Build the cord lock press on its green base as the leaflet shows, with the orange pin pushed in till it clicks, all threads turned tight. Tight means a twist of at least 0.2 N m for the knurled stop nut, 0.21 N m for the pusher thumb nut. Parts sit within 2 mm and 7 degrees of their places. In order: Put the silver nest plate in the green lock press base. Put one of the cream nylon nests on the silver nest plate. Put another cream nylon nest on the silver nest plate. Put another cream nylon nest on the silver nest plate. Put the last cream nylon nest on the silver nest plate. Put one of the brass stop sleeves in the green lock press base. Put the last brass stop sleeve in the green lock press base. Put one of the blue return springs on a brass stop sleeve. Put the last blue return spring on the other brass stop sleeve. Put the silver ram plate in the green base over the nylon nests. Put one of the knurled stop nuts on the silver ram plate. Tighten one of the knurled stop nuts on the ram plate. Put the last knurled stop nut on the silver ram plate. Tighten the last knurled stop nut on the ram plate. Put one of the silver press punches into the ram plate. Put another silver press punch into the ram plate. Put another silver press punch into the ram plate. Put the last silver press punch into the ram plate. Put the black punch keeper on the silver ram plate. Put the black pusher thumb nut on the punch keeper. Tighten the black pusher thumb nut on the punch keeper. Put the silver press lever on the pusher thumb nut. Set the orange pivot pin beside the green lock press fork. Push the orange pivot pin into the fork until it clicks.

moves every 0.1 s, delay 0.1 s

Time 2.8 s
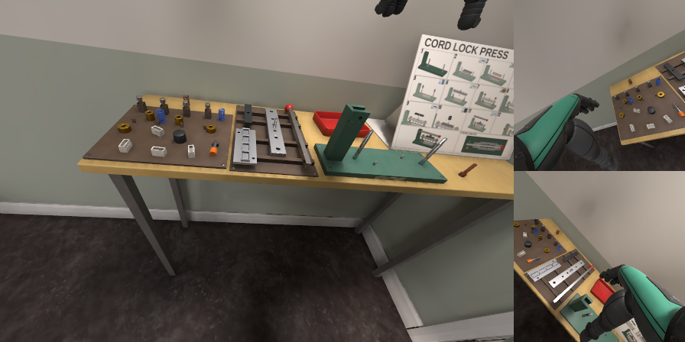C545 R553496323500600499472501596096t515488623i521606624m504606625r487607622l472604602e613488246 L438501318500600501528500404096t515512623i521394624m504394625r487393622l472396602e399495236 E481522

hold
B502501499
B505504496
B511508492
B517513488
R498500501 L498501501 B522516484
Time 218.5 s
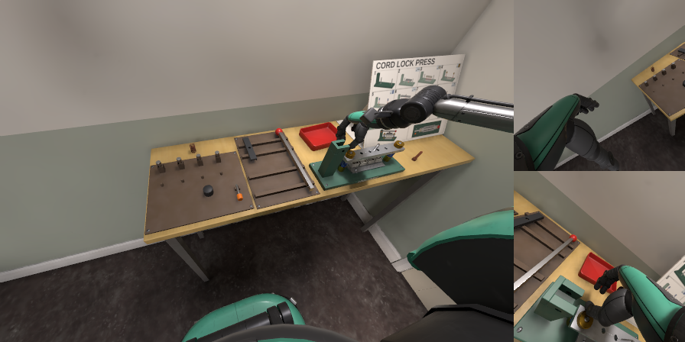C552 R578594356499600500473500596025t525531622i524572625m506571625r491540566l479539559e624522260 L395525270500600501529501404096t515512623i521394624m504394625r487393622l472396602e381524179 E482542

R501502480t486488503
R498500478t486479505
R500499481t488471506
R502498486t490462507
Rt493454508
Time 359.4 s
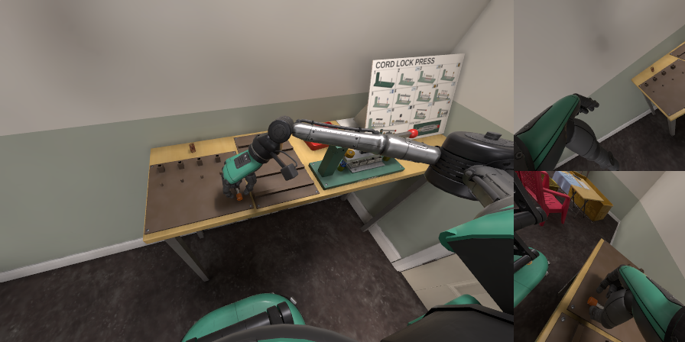C552 R494611318499600499404499473015t515526624i515568626m506544574r490540566l479539559e594552297 L395524270500600501529501404096t515512623i521394624m504394625r487393622l472396602e381524179 E482542

R500508501
R500505500
R500503500
hold
hold
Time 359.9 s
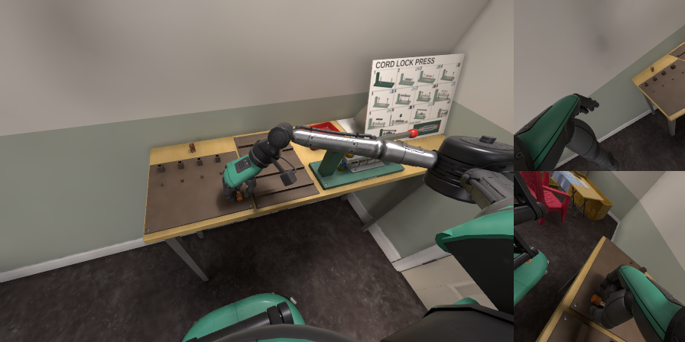C551 R494614319499600500404499473015t515526624i515568625m506544574r490540566l479539559e594553297 L395524270500600501529501404096t515512623i521394624m504394625r487393622l472396602e380524179 E482542

Rt500504500i500495500
hold
Ri500494500
Rt500503501i501493500
Rt500503500i501493499
Rt500504500i501492499
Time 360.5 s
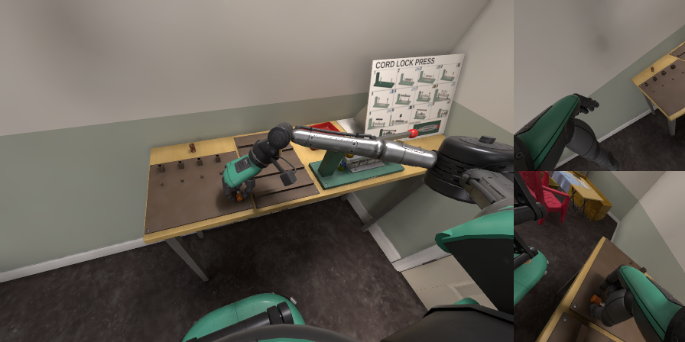C551 R494614319498600500404498473009t515530624i515564626m506544574r490540566l479539559e594553297 L395524270500600501529501404096t515512623i521394624m504394625r487393622l472396602e381524179 E482542

R501502500t500505500i501493500
Rt500502499i500497499
Rt501507498i501493497m500500498r500500498l500500499
Rt501510497i501491496m500500497r500500497l500500497
Rm500500497r500500497
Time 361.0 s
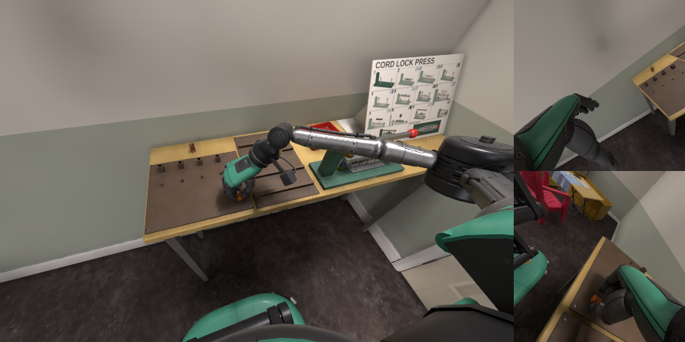C551 R494614319499600500404499473005t515531624i516559626m506544574r490540566l479539559e594553297 L395524270500600501529501404096t515512623i521394624m504394625r487393622l472396602e381524179 E482542

Rt501511497i502491497m500500497r500500497l501500497
Rm500500497r500500497
Rm500500497r500500497l501501498
R500500499m500500497r500500497l500500498
R500496499
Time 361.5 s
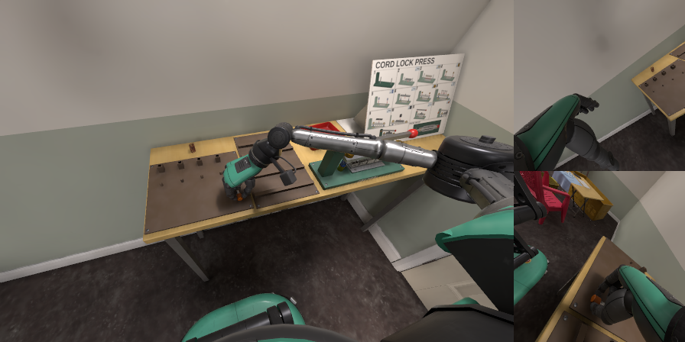C552 R494614319499600500404499473004t515532624i516558625m506544569r490540561l479540555e593553297 L395524270500600501529501404096t515512623i521394624m504394625r487393622l472396602e380524179 E482542

R501488500m500500497r500501497l500500498e502492501
R503478501
R511471503m500500497l500501498
R524469506
R536471511m500501498r499501499l500501499
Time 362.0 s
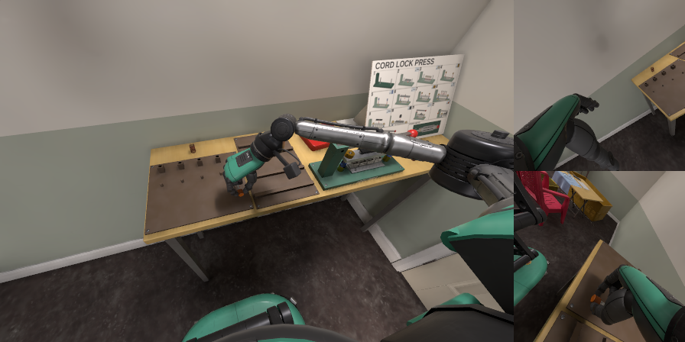C551 R496607319499600500404499473004t515532624i517558625m506544564r490541557l479540552e596550297 L395525270500600501529501404096t515512623i521394624m504394625r487393622l472396602e381524179 E482542

R543476513500500500500
R546479514
R547480514500500500500t502510497r500502499
R548481511501500500500
R549483506
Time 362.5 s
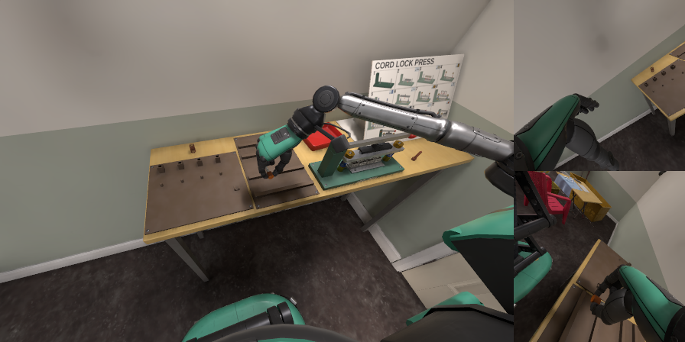C551 R517594325498600501404499473004t515532624i517558625m506545563r490542556l478541551e609542287 L395525270500600501529501404096t515512623i521394624m504394625r487393622l472396602e381524179 E482542

R550486500
R550488493
R550491489
R550492487
R549494490
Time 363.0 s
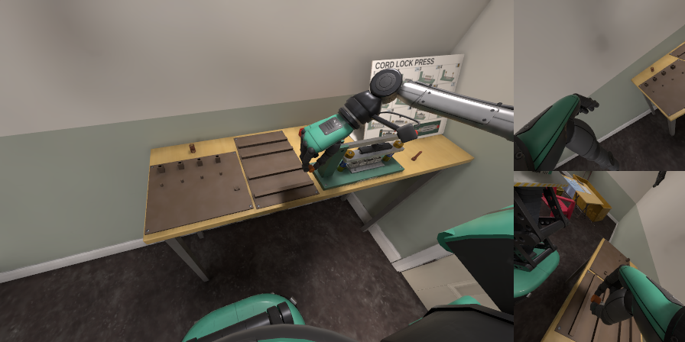C551 R543587324498600502404499473004t515533624i517558625m506545563r490543556l478541551e620532270 L395525270500600501529501404096t515512623i521394624m504394625r487393622l472396602e381524179 E482542

R549496498
R543499505e505495485
R534500510
R522500512
R511501509
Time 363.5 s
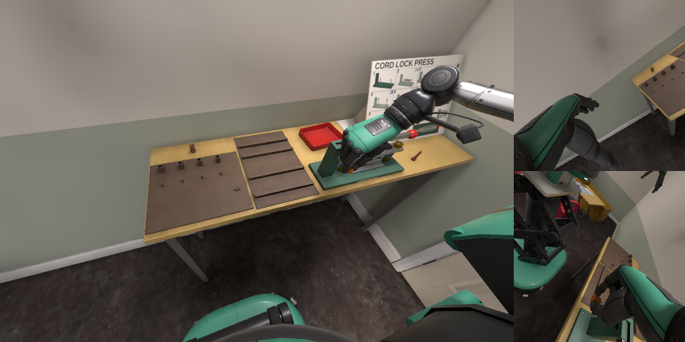C551 R566585323498600502404499473004t515533624i517558625m506545563r490543556l478541551e624526258 L395525270500600501529501404096t515512623i521394624m504394625r487393622l472396602e380524179 E482542

R504500506
hold
hold
R500500500
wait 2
R499499501
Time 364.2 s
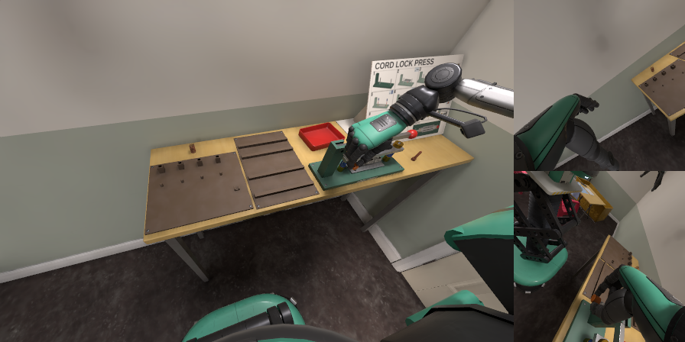C551 R569586326499600501404499473004t515533624i517558625m506545563r490543556l478541551e624527260 L395525270500600501529501404096t515512623i521394624m504394625r487393622l472396602e381524179 E482542

R499498503
R499498503500500499500
R498499503
R498499503
R499499503
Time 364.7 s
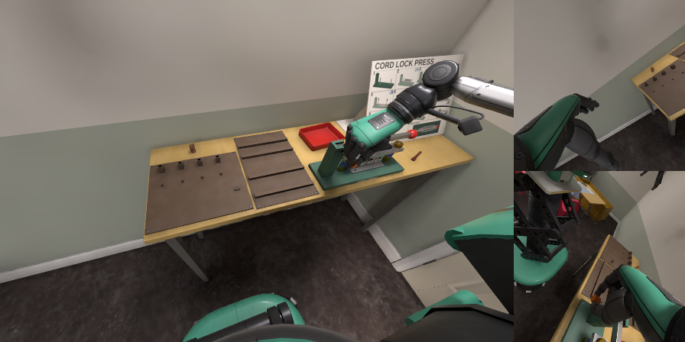C551 R569585327500600501404500473004t515533624i517558625m506545563r490543556l478541551e624527261 L395525270500600501529501404096t515512623i521394624m504394625r487393622l472396602e381524179 E482542

hold
R500500502
R499500502
R499500502
hold
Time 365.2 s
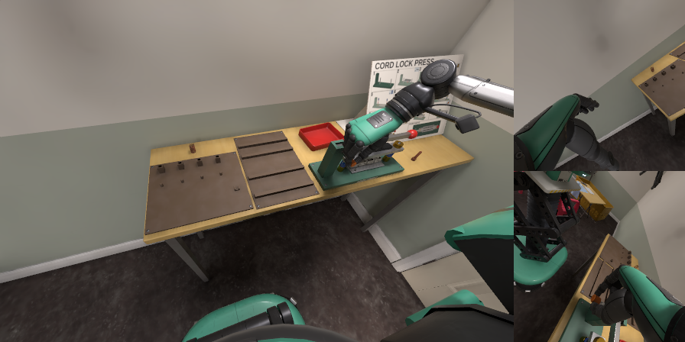C551 R568585329500600501404500473004t515533624i517558625m506545563r490543556l478541551e623528262 L395525270500600501529501404096t515512623i521394624m504394625r487393622l472396602e381524179 E482542

R500499501
R499499502
hold
R499500503
R499500503
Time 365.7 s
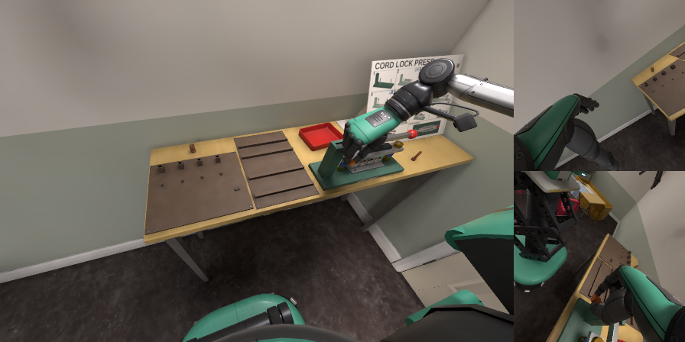C551 R568585329500600501404500473004t516533624i517558625m506545563r490543556l478541551e623528263 L395525270500600501529501404096t515512623i521394624m504394625r487393622l472396602e381524179 E482542

R499500504
R499500504
R499500504
R499499504
R499499503
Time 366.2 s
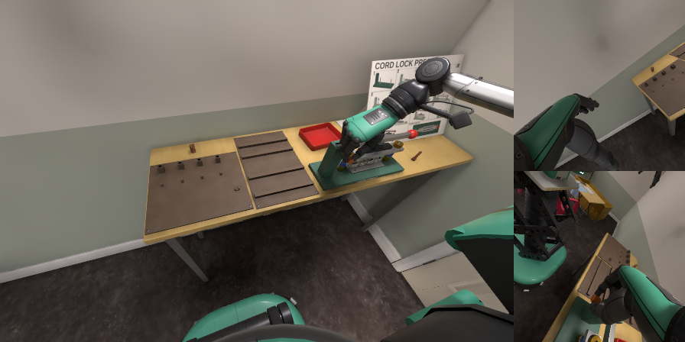C551 R567585332500600501404500473004t516533624i517558625m506545563r490543556l478541551e622529265 L395525270500600501529501404096t515512623i521394624m504394625r487393622l472396602e381524179 E482542

hold
R500500500
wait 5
R500500500t500506498i500494498
Rt500501500i500499500
Rt500499500i500501500
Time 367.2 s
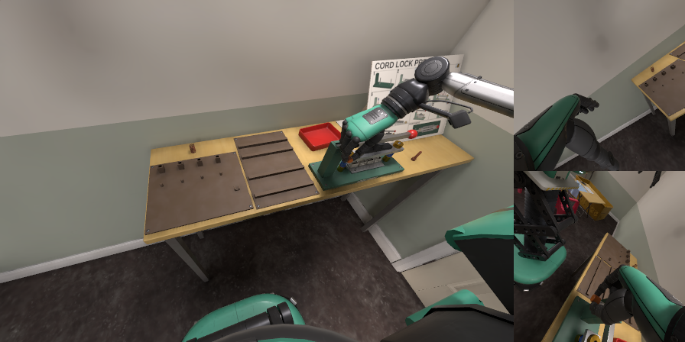C551 R567585332500600501404500473005t516532624i516559625m506545563r490543556l478541551e622529265 L395525270500600501529501404096t515512623i521394624m504394625r487393622l472396602e381524179 E482542

Rt500499500i500501500
Rt500498500i500502500
Rt500498500i500502500
Rt500494500i500508500m500499503r500498502l500499501
Rt499496500i499507500r500499504l500499503
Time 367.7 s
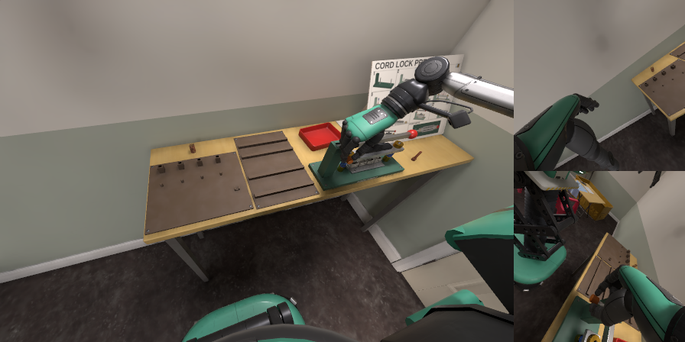C551 R567585332500600501404500473009t516529624i516562626m506545563r490543556l478541551e622529265 L395525270500600501529501404096t515512623i521394624m504394625r487393622l472396602e381524179 E482542

Rm500499507r500497504l501497504
Rm500500506r500499506l501499505
R501500498m500500503r500500504
R502500493m500500502r500500504l500500502
R504500489m500500502r500500502l500500502
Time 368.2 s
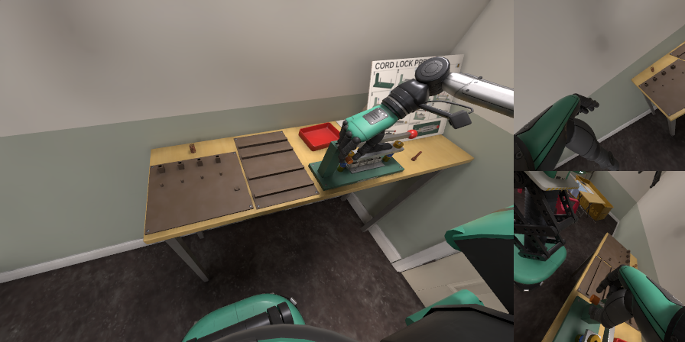C551 R568585331500600501404500473016t515526624i516568626m507544570r490541563l479539557e622529265 L395525270500600501529501404096t515512623i521394624m504394625r487393622l472396602e381524179 E482542

R508499489r500500502
R512500493499501500500m500500502l500500502
R514501499498501500500m500500502r500500501
R514501504498500500500
R508500506m500500501
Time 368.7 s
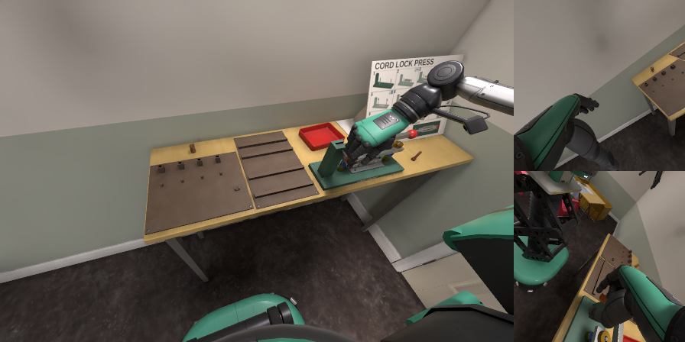C551 R573585328500600500403500474016t515526624i516568626m507544573r490541566l478539559e624527261 L395525270500600501529501404096t515512623i521394624m504394625r487393622l472396602e381524179 E482542

R501500506
R498500506
R498499506
R498499507i499500499
R498500508
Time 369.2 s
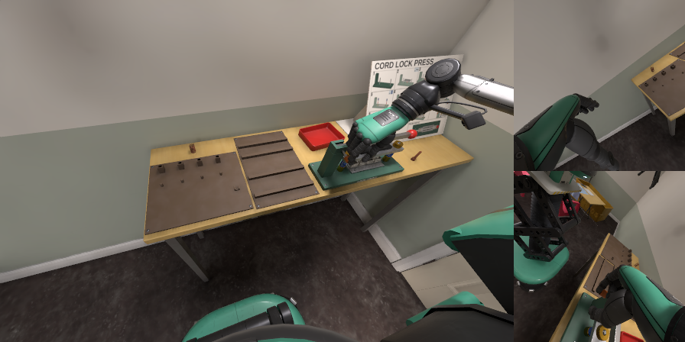C551 R574585331500600499404499473015t515526624i516568626m507544574r490540566l478539560e623528264 L395525270500600501529501404096t515512623i521394624m504394625r487393622l472396602e381524179 E482542

R497500509i498501500
R497500508
R498499509
R497500511
R496500512i497502500
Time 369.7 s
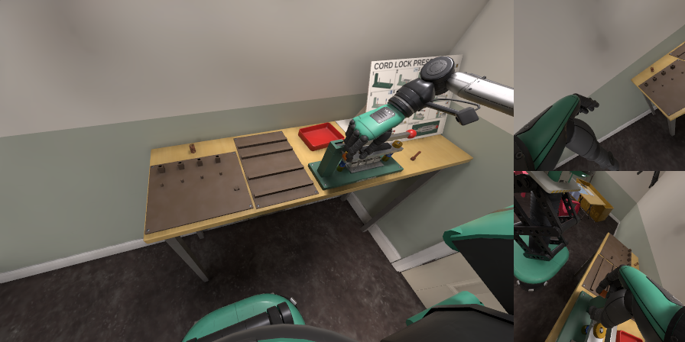C551 R573585334500600499404499473015t515526624i517567625m507544574r490540566l478539560e622530267 L395525270500600501529501404096t515512623i521394624m504394625r487393622l472396602e380524180 E482542

R496500513
R497500512
R497500510i497502500
hold
Ri496503500
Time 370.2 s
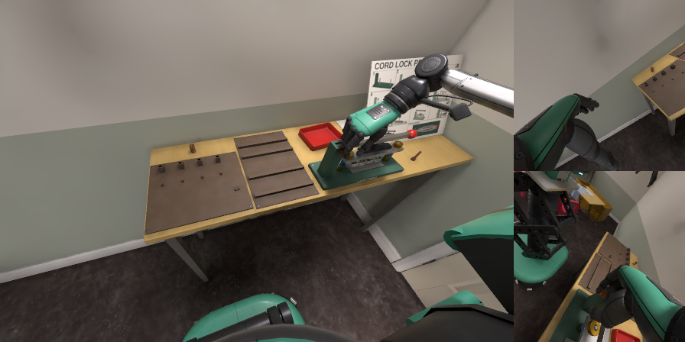C551 R572585337500600498404499472015t515526624i516567625m507544574r490540566l478539560e621531270 L395525270500600501529501404096t515512623i521394624m504394625r487393622l472396602e380524180 E482542

hold
hold
R501500498t500495500i496508500
R503500489t500490500i495515499
R503497476t500485500i496523499
R502492465t500483500i499517499
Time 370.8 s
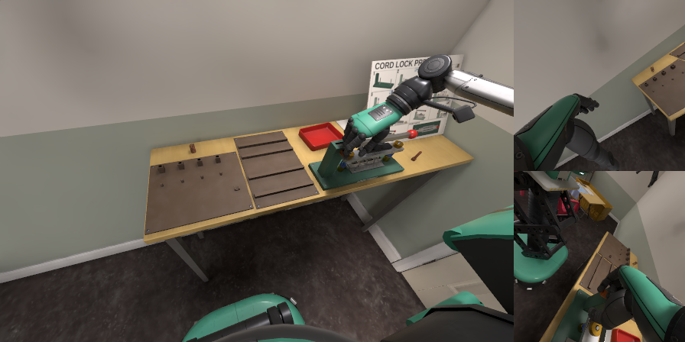C551 R573585334500600499404500473024t515521624i514575625m507544574r490540566l478539560e622530267 L395525270500600501529501404096t515512623i521394624m504394625r487393622l472396602e381524179 E482542

R494483461t500482500i502513500
R486476462t500482500i503510501
R480473465t500483498i502512499
R479473466t500490498i501509498
R480475469
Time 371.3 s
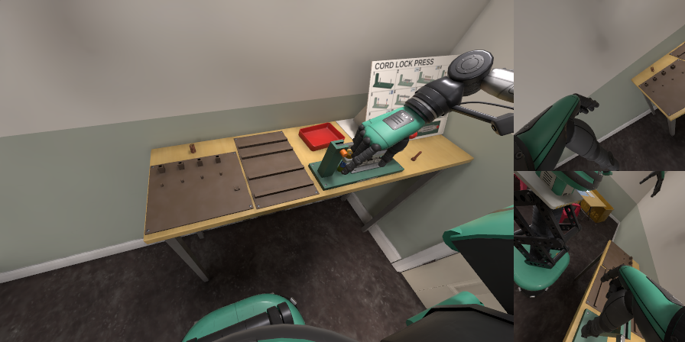C551 R568577316500600500404500474065t515493624i515601625m507544574r490540566l478539560e625522251 L395525270500600501529501404096t515512623i521394624m504394625r487393622l472396602e380524179 E482542

R483477473i500502500e501498485
R487483480
R491489486
R495494492
R498496496
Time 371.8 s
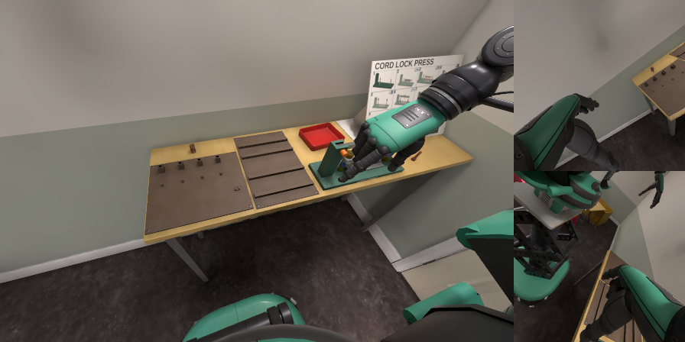C551 R560566304500600500404500474072t515488623i515606624m507544574r490540566l478539560e626520243 L395525270500600501529501404096t515512623i521394624m504394625r487393622l472396602e381524179 E482542

hold
hold
hold
hold
hold
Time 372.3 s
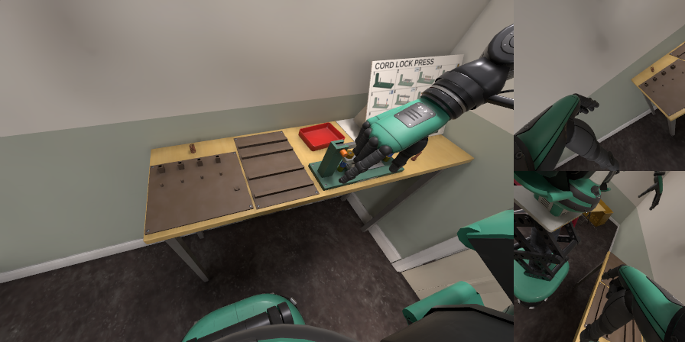C551 R559565303500600499404500474072t515488623i515606624m507544574r490540566l478539560e626519243 L395525270500600501529501404096t515512623i521394624m504394625r487393622l472396602e381524179 E482542

hold
hold
hold
hold
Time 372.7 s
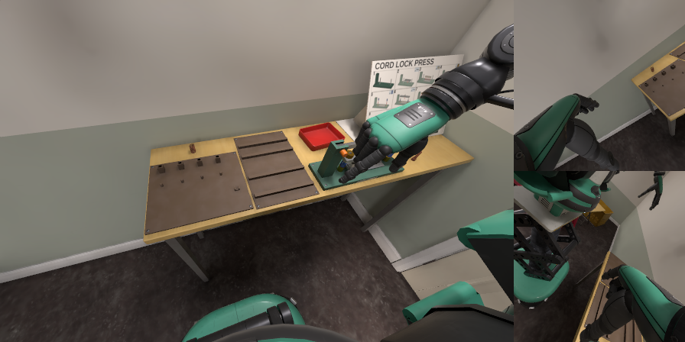C551 R559565303500600499404500474072t515488623i515606624m507544574r490540566l478539560e626519243 L395525270500600501529501404096t515512623i521394624m504394625r487393622l472396602e381524179 E482542

hold
hold
hold
hold
hold
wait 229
done
